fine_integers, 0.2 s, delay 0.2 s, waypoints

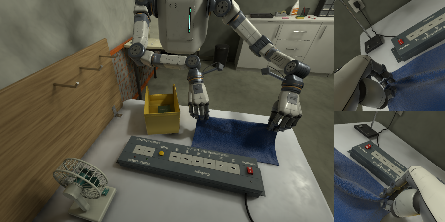R 432 172 821, 12 19 -98, 97 20 15, 0, tips 17 38 125, 26 50 126, 5 52 126, -12 47 122, -28 49 109. L 426 423 816, 9 -18 -98, -99 2 -10, 0, tips 17 -43 121, 22 -59 125, 4 -56 125, -12 -52 121, -27 -54 109. Camera 959 167 1259, -75 -22 -62, -25 97 -3
43165,17231,82076,-19366,-24178,-3407,0,1685,3782,12524,2563,5002,12568,465,5220,12576,-1202,4711,12203,-2773,4935,10873,42563,42273,81623,21410,-21975,3013,0,1712,-4303,12146,2165,-5874,12536,430,-5612,12466,-1239,-5241,12126,-2737,-5386,10933

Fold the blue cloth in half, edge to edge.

47698,17205,88043,-19476,-24427,-4247,0,1767,6498,11365,1943,3627,11962,488,4533,12229,-1200,4702,12202,-2765,4932,10874,46939,42329,87520,21138,-22096,3615,31,1761,-5696,11538,2000,-4691,12107,459,-5176,12272,-1240,-5269,12125,-2741,-5378,10933
